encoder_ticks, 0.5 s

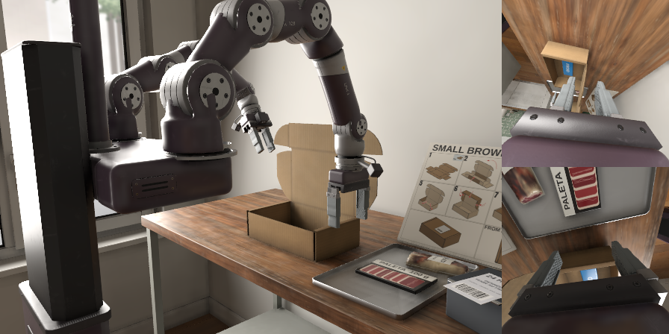R joints 0 40 31 84 1 26 -91, 473 -187 112, 0 1 -100, -100 1 0, 94. L joints 18 68 -10 62 -149 -76 60, 580 244 240, -4 -53 -84, 100 -1 -4, 38. Torso joints 859. Base. Camera -330 -828 411, 61 78 -16, 78 -62 -3
2049,2498,2398,3003,2059,2342,1018,94,2256,2825,1932,2750,350,1186,2731,38,859,0,0,2048

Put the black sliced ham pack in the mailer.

2226,2542,2392,2962,2046,2340,847,94,2256,2825,1932,2749,349,1186,2731,38,859,0,0,2048
